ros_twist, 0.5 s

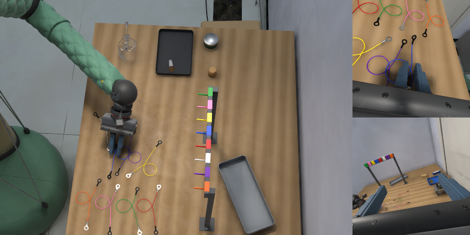R 570 -49 348, 58 81 -7, 81 -58 -11, 110. L 412 425 19, 49 -52 -70, -72 -69 1, 14. Camera 1113 251 1781, -36 21 -91, 53 85 -1

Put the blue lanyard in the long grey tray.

right_twist: {linear: {x: 0.000, y: 0.000, z: 0.000}, angular: {x: 0.00, y: 0.00, z: 0.00}}
right_gripper: {position: 0.110}
left_twist: {linear: {x: 0.000, y: 0.000, z: 0.000}, angular: {x: 0.01, y: 0.00, z: 0.00}}
left_gripper: {position: 0.000}
